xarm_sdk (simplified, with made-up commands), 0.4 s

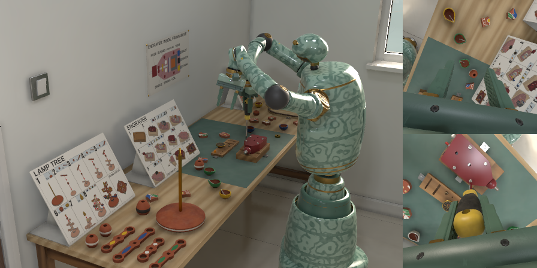R 403 -14 242, -4 -4 -100, -62 78 -1, 31. L 455 332 375, 20 18 -96, 98 -1 21, 48. Base. Camera 117 2371 1079, 20 -91 -38, -98 -21 1
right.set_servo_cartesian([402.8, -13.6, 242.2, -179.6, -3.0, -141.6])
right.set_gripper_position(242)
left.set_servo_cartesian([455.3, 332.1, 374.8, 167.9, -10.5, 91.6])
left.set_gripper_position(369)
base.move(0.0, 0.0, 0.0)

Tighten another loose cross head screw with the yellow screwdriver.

right.set_servo_cartesian([403.8, -13.9, 241.6, -179.6, -3.4, -89.7])
right.set_gripper_position(3)
left.set_servo_cartesian([455.3, 332.1, 374.6, 168.0, -10.5, 91.6])
